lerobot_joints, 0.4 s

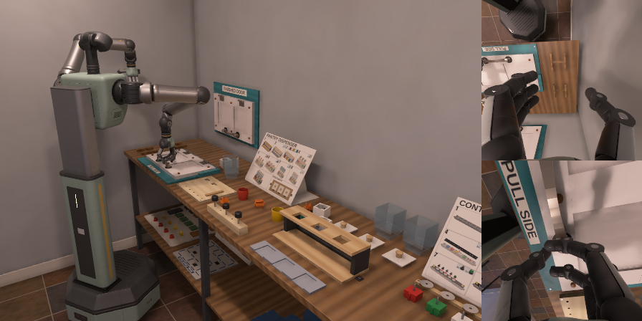R joints 87 55 -118 135 -68 -22 -157, 320 -240 898, 0 1 -100, 79 -61 -1, 33, tips 0 -26 145, 23 -13 126, 0 24 147, -23 -13 126. L joints 139 19 -132 82 -76 49 12, 578 191 1272, -1 0 -100, 63 77 -1, 76, tips 0 48 145, 23 -46 147, 0 -46 146, -23 -46 147. Torso joints 823. Base. Camera -1442 -1523 1619, 86 39 -32, 41 -91 0
{"right_j1.pos": 86.9, "right_j2.pos": 55.1, "right_j3.pos": -118.1, "right_j4.pos": 134.5, "right_j5.pos": -67.8, "right_j6.pos": -22.2, "right_j7.pos": -157.0, "right_grip.pos": 26, "right_thumb_x.pos": 0.0, "right_thumb_y.pos": -26.3, "right_thumb_z.pos": 144.8, "right_index_x.pos": 23.0, "right_index_y.pos": -13.3, "right_index_z.pos": 126.1, "right_middle_x.pos": 0.0, "right_middle_y.pos": 24.0, "right_middle_z.pos": 146.7, "right_ring_x.pos": -23.0, "right_ring_y.pos": -13.1, "right_ring_z.pos": 126.1, "left_j1.pos": 139.3, "left_j2.pos": 18.6, "left_j3.pos": -132.4, "left_j4.pos": 82.1, "left_j5.pos": -76.4, "left_j6.pos": 48.9, "left_j7.pos": 12.1, "left_grip.pos": 60, "left_thumb_x.pos": 0.0, "left_thumb_y.pos": 48.0, "left_thumb_z.pos": 144.5, "left_index_x.pos": 23.0, "left_index_y.pos": -45.8, "left_index_z.pos": 146.7, "left_middle_x.pos": 0.0, "left_middle_y.pos": -45.7, "left_middle_z.pos": 146.3, "left_ring_x.pos": -23.0, "left_ring_y.pos": -45.9, "left_ring_z.pos": 146.9, "t1.pos": 823.4, "forward.pos": 0.0, "left.pos": 0.0, "turn_left.pos": 0.0}

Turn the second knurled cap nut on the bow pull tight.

{"right_j1.pos": 87.2, "right_j2.pos": 54.6, "right_j3.pos": -119.9, "right_j4.pos": 133.7, "right_j5.pos": -66.0, "right_j6.pos": -22.7, "right_j7.pos": -166.9, "right_grip.pos": 26, "right_thumb_x.pos": 0.0, "right_thumb_y.pos": -26.6, "right_thumb_z.pos": 144.7, "right_index_x.pos": 23.0, "right_index_y.pos": -13.2, "right_index_z.pos": 126.0, "right_middle_x.pos": 0.0, "right_middle_y.pos": 23.9, "right_middle_z.pos": 146.7, "right_ring_x.pos": -23.0, "right_ring_y.pos": -13.2, "right_ring_z.pos": 125.8, "left_j1.pos": 139.4, "left_j2.pos": 18.6, "left_j3.pos": -132.4, "left_j4.pos": 82.1, "left_j5.pos": -76.5, "left_j6.pos": 49.0, "left_j7.pos": 12.0, "left_grip.pos": 61, "left_thumb_x.pos": 0.0, "left_thumb_y.pos": 48.1, "left_thumb_z.pos": 144.4, "left_index_x.pos": 23.0, "left_index_y.pos": -46.2, "left_index_z.pos": 146.7, "left_middle_x.pos": 0.0, "left_middle_y.pos": -46.1, "left_middle_z.pos": 146.3, "left_ring_x.pos": -23.0, "left_ring_y.pos": -46.2, "left_ring_z.pos": 146.9, "t1.pos": 822.7, "forward.pos": -0.1, "left.pos": 0.0, "turn_left.pos": 0.0}
